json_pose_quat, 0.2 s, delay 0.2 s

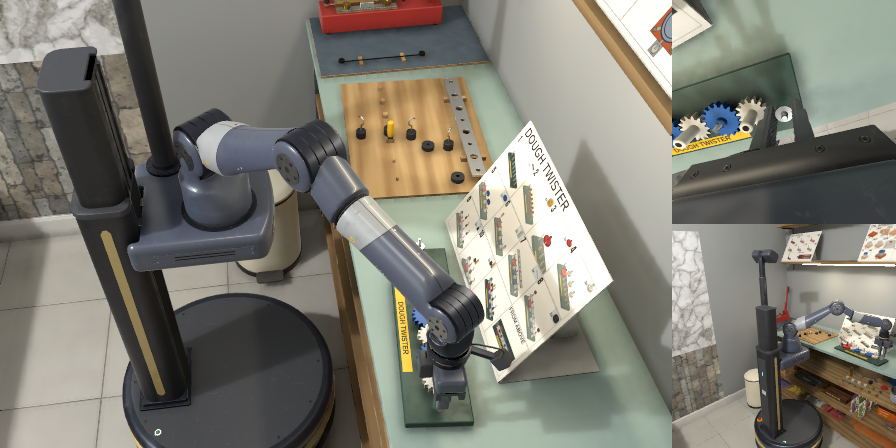R 430 -529 69, 0 0 -100, -10 -100 0, 21. Base. Camera 192 -1176 1162, 7 70 -71, 99 -12 -2
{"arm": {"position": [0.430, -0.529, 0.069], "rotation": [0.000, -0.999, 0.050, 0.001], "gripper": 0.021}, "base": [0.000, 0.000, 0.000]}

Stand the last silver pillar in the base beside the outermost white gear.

{"arm": {"position": [0.430, -0.529, 0.058], "rotation": [-0.001, -0.999, 0.050, 0.000], "gripper": 0.016}}
